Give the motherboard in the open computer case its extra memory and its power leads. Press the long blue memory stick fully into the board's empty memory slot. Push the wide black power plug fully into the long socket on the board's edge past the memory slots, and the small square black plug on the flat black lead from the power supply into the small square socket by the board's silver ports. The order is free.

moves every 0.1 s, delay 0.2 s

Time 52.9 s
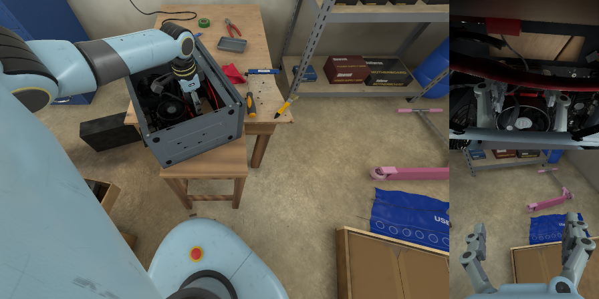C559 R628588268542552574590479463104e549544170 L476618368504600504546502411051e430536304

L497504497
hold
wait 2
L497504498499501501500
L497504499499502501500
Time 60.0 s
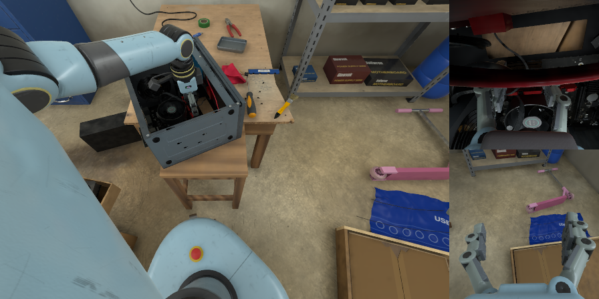C559 R628588268542552574590479463104e549544170 L474619367504600504530503405051e429536303

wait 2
L497502496
L497502496499499501500
L498502496499497501500
L498502496499496501500
L499502496499495501500
L499502496499494501500
L499502496499494500500
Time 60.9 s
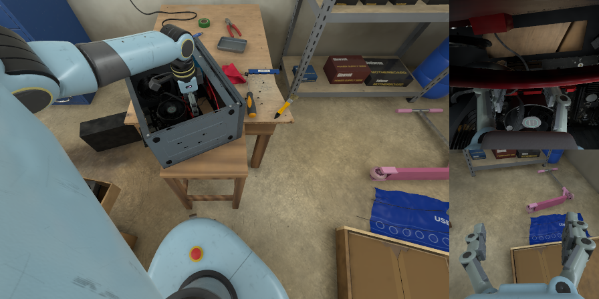C559 R628588268543552574590479463104e549544170 L475619368503600504531503405051e430536304

L498502496499494500500
L498502496499495500500
hold
L498502496499497501500
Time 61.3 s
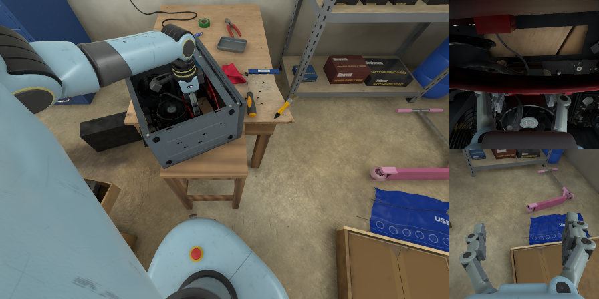C559 R628588268543552574590479463104e549544170 L475619368503600504537503407051e430536304

hold
hold
L498502496500499500490
L498502497500500500500
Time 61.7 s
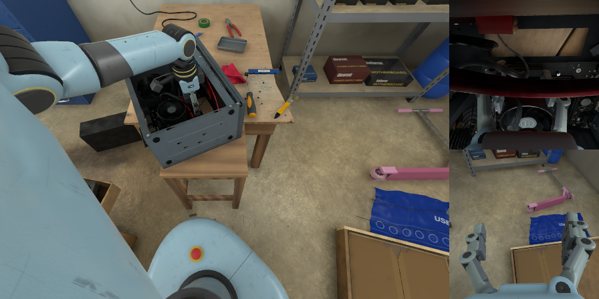C559 R628588268543552574590479463104e549544170 L475619368502600504539503408051e431536304

hold
hold
L498503497
L498504497
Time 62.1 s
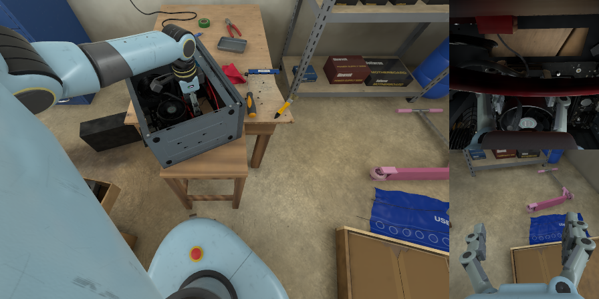C559 R628588268543552574590479463104e549544170 L475619368502600504538503408050e431536304

L498506497
L498507497
L497509497
L497510497499500500500
L497511497
hold
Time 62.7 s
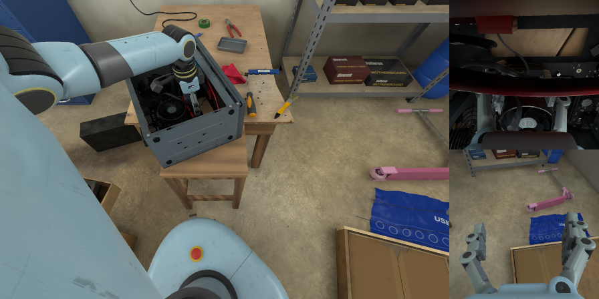C558 R628588268543552574590479463104e549544170 L475620368503600505538503408050e431536304

L497512497
L497511497
hold
hold
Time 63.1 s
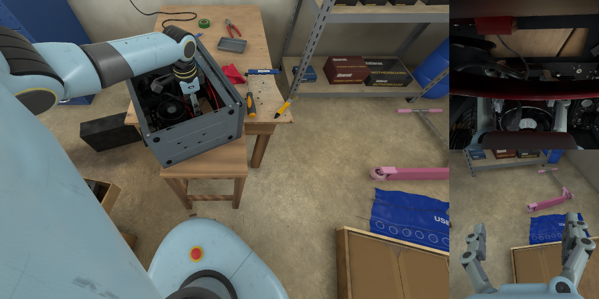C558 R628588268543552574590479463104e549544170 L475620368502600505538504408050e431537304

L497508497
L497506497
L497504497
L497502497
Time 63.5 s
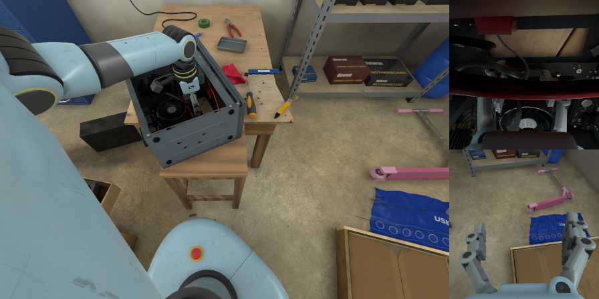C558 R628588268543552574590479463104e549544170 L475620368502600505538504408050e431536304

hold
L497501497499500500507
hold
hold
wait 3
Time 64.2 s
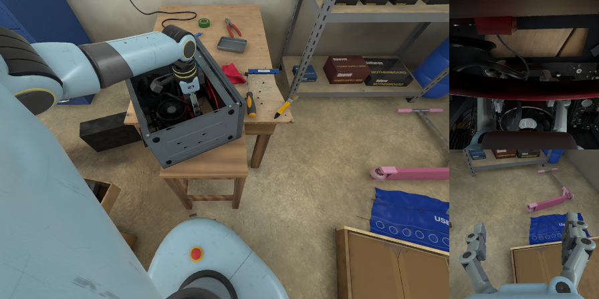C559 R628588268542552574590479463104e549544170 L475620368502600505538504408050e431536303

hold
hold
L497501498
L498501499
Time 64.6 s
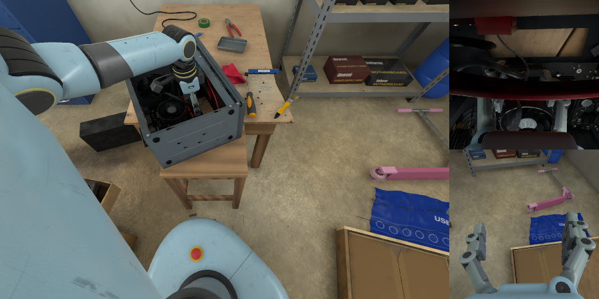C559 R628588268542552574590479463104e549544170 L475620368502600505538504408051e431536303

L498501499498502500500
L498501499498503500500
L498502499499504500500
L498502500499505500500
L499502500499506500500
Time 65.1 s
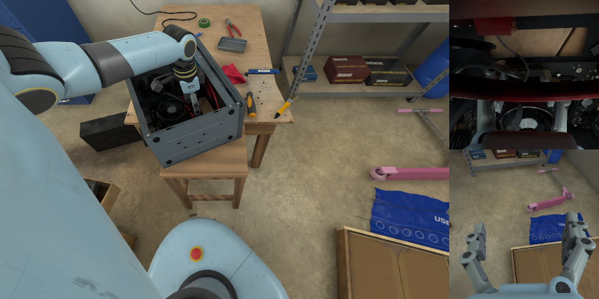C559 R628588268543552574590479463104e549544170 L476620368502600504536503407051e431536304

L499501500500506501500
L499501500500505501500
L499501500500505500500
hold
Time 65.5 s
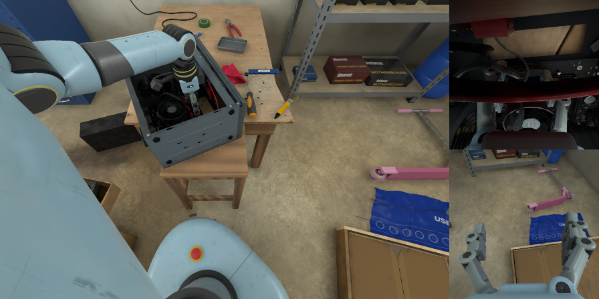C559 R628588268543552574590479463104e549544170 L476620368503600503531502405051e431536304

hold
L500501500
hold
hold
L499501499
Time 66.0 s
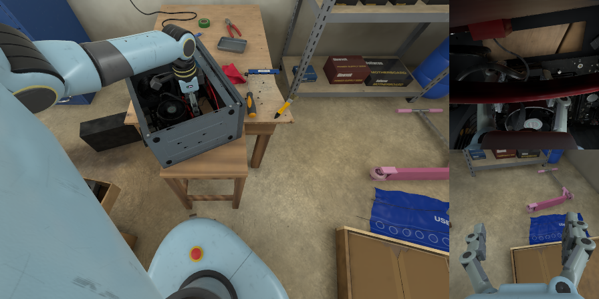C559 R628588268543552574590479463104e549544170 L476620368503600503528502404051e431536304

L498501499
L497501498500500501500
hold
L496501497
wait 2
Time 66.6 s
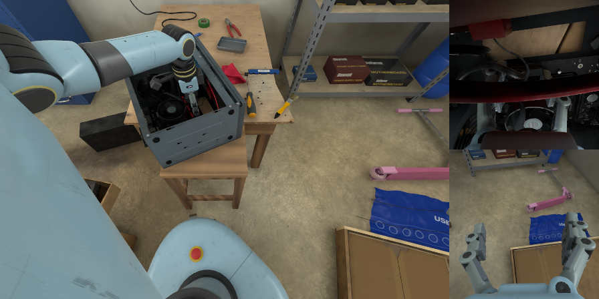C559 R628588268543552574590479463104e549544170 L475620368503600503528502404051e431536304

hold
hold
L496501497500500500500
L496501497501500498500
L495500497501500497500
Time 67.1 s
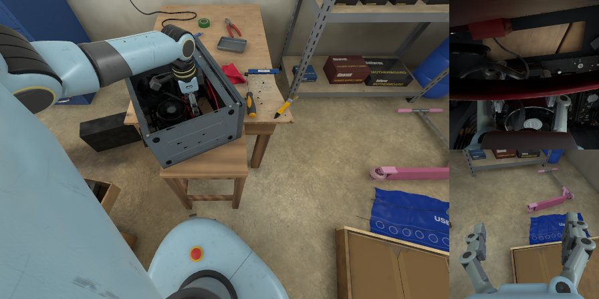C559 R628588268542552574590479463104e549544170 L475620368504600504528503404051e430536304

L496500497500500498500
L496500497500500499500
L496500497500500499500
hold
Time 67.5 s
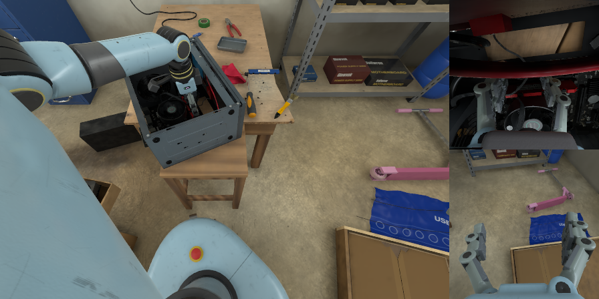C559 R628588268542552574590479463104e549544170 L475620368508599506528504404051e427536303

hold
hold
L496500497499499500490
hold
hold
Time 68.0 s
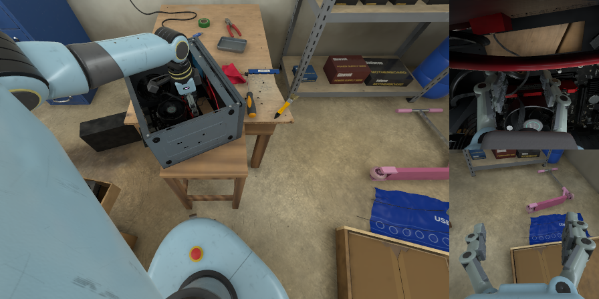C559 R628588268542552574590479463104e549544170 L475620368509599507528504404051e426535302

hold
hold
L496501497
L496502497
L496503497
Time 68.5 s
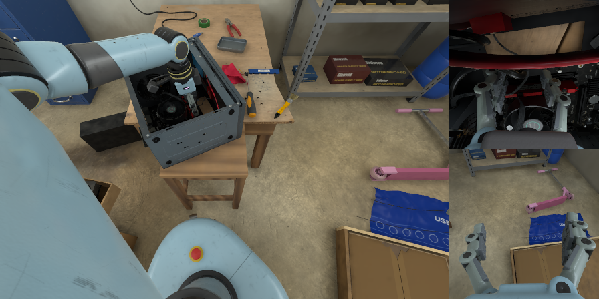C559 R628588268542552574590479463104e549544170 L475620368509599507528504404050e426535302

L496505497
L496507497
L496508497
L496510497
L496511496
L496511496
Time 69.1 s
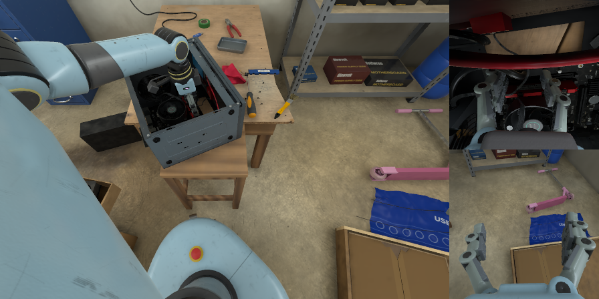C558 R628588268542552574590479463104e549544170 L475620368510599507528504404050e427535303

L496512496
hold
hold
hold
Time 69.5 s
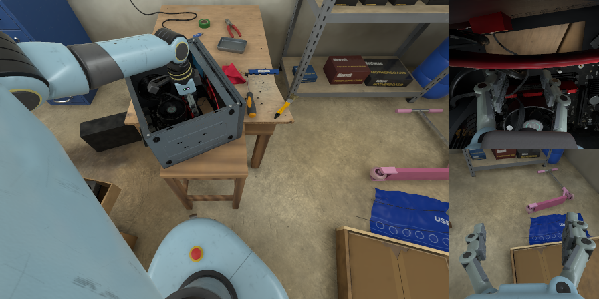C558 R628588268543552574590479463104e549544170 L475620368510599507528504404050e427536303

hold
L496513496
hold
L496514496
L495515496
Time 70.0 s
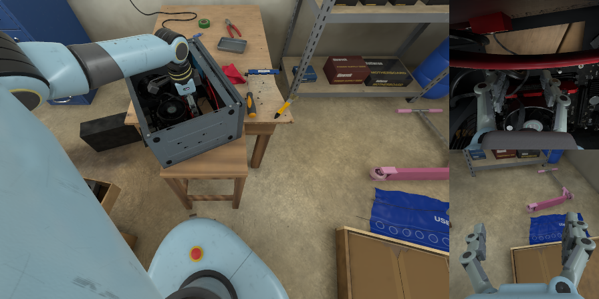C558 R628588268543552574590479463104e549544170 L475620368510599507528504404050e427535303

hold
hold
hold
hold
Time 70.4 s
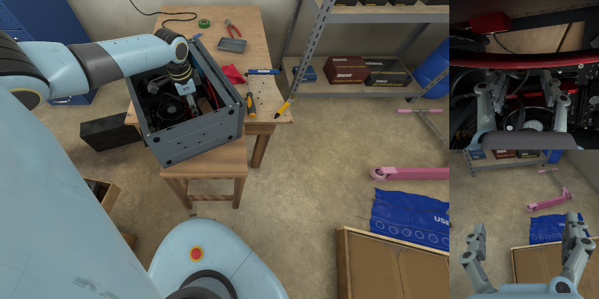C558 R628588268543552574590479463104e549544170 L475620368510599507528504404050e427535303

L497511497499500502500
L498507498
L499503499
L500500499500501500507
hold
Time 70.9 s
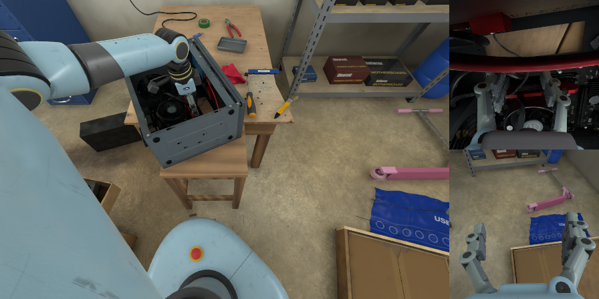C558 R628588268542552574590479463104e549544170 L475620368509599506528504404050e427536303

L500499499500500500510
L500500499500500500509
hold
hold
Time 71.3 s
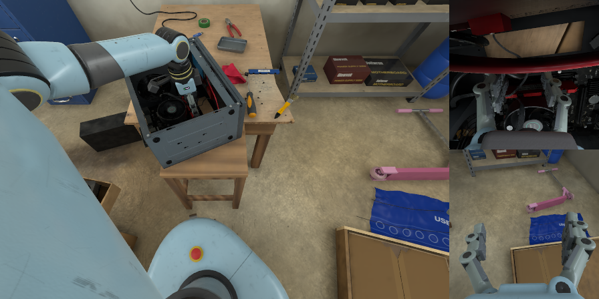C559 R628588268543552574590479463104e549544170 L475620367509599506528504404062e427535303

hold
L501500500
L501499501
L501496501
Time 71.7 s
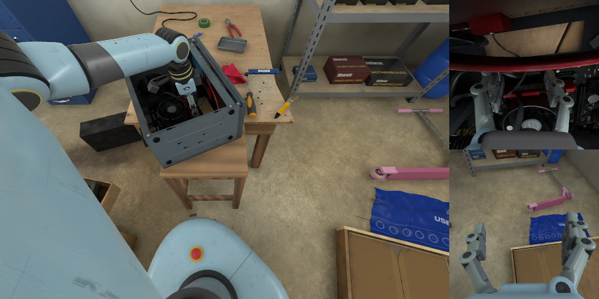C559 R628588268543552574590479463104e549544170 L475620368509599507528504404062e427536303

L501493500499500500500
L501492500498496502500
L502493501497492504500
L503494501497490505500
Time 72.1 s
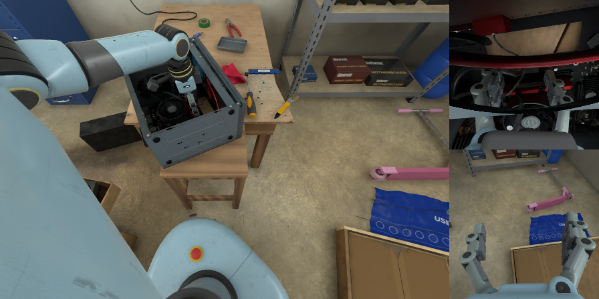C559 R628588268543552574590479463104e549544170 L475617368507600505531503405062e427535303

L502495500496490504500
L501497500498493502500
hold
hold
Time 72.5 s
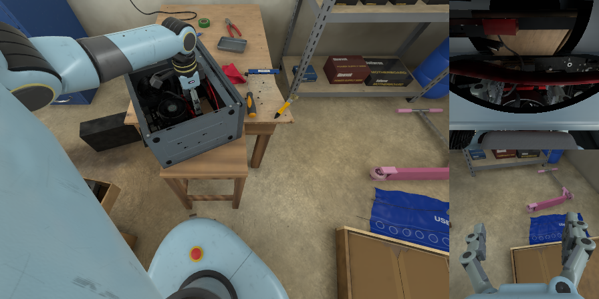C559 R628588268543552574590479463104e549544170 L476616368502600501542500409062e431536305

hold
L500499501500500500495
L500499502500499500485
L500499503500498500500
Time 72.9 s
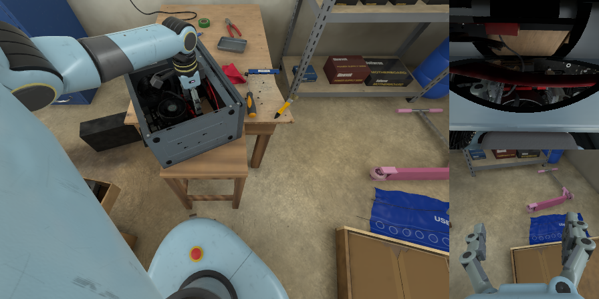C559 R628588268543552574590479463104e549544170 L476616368502600501542500409057e431536305

L500499503501498499485
L500499503501498499500
L499500503501498499495
L500500504501498499500
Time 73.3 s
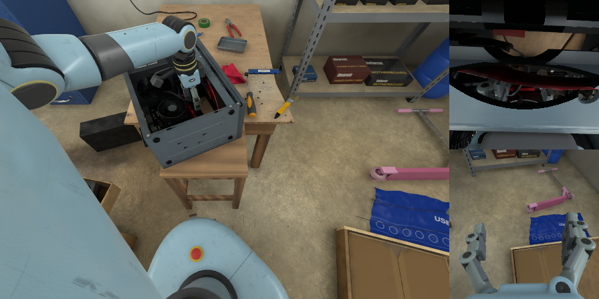C559 R628588268543552574590479463104e549544170 L476616369502600502545501411037e431535306

L500500504501498499500
hold
hold
hold
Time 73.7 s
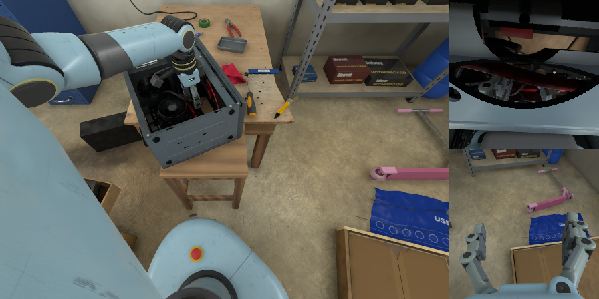C559 R628588268543552574590479463104e549544170 L476616371504600503547501412036e431535307

L500500501500500500495
L500500501500500500492
L500500501
L500501501
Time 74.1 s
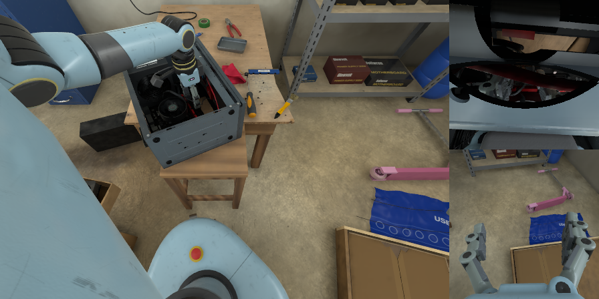C559 R628588268543552574590479463104e549544170 L475616371503600503547501412028e431535307

hold
L500502500
L499504500
L499506499
L498508499
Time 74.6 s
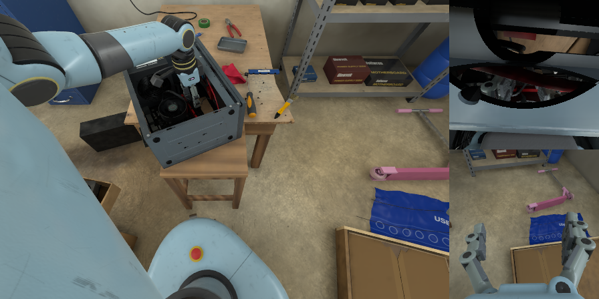C559 R628588268543552574590479463104e549544170 L475617371504600503547501412028e431535307

L498511498
L497513498
L497514497
L496516497
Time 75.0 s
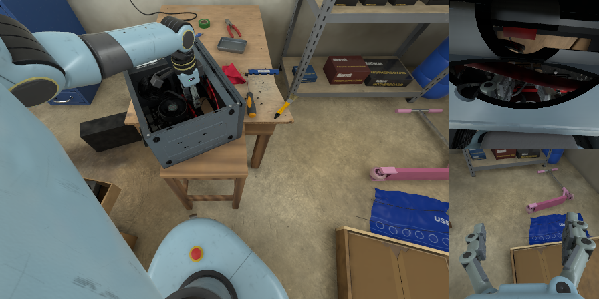C558 R628588268543552574590479463104e549544170 L475617372504600503547501412029e431535307

L496517496
L495518496
L495519496
L495519496
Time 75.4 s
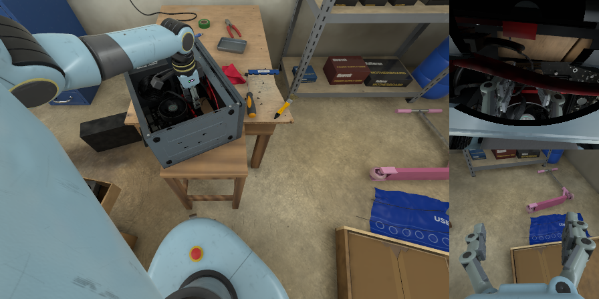C558 R628588268542552574590479463104e549544171 L475618372504600504547502412029e431535307

L495519496498500501497
L495518496498500501505
hold
L495518496500499501507
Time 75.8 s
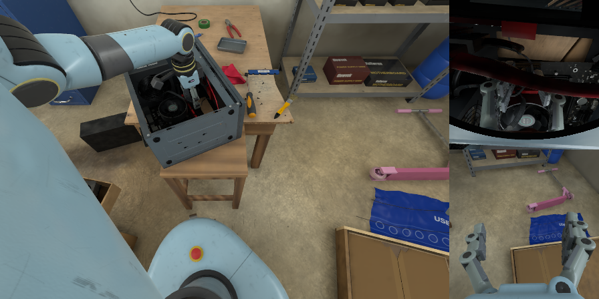C558 R628588268542552574590479463104e549544171 L475618372504600503547501412028e431535308

hold
hold
hold
L495519496
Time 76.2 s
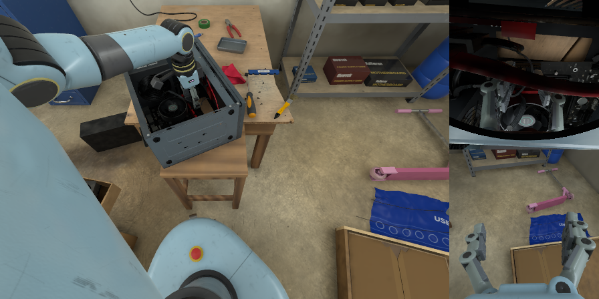C558 R628588268542552574590479463104e549544171 L475618372505600503547501412028e431535307

hold
L494521496
hold
L494522496
L494523496
